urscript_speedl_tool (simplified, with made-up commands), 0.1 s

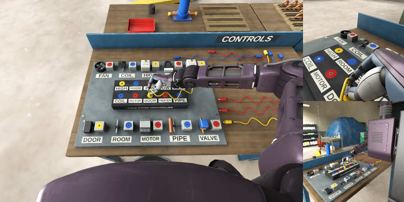R -6 516 325, -52 80 -29, -50 -1 87, 1, tips 13 28 104, 13 47 105, 5 37 56, -8 35 50, -18 34 44. Base. Head 0 62. Camera 606, 0 88 47, 100 0 0

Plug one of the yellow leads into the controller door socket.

speedl(in_tool([0.000, 0.000, 0.000, 0.00, 0.00, 0.00]), a=5)
rq_move(203)
set_thumb([-0.002, -0.010, -0.003])
set_index([-0.002, 0.011, -0.001])
set_middle([0.000, -0.002, 0.016])
set_ring([0.000, 0.001, 0.014])
set_little([0.000, 0.000, 0.000])
set_base([0.000, 0.000, 0.00])
set_head([0.00, 0.00])
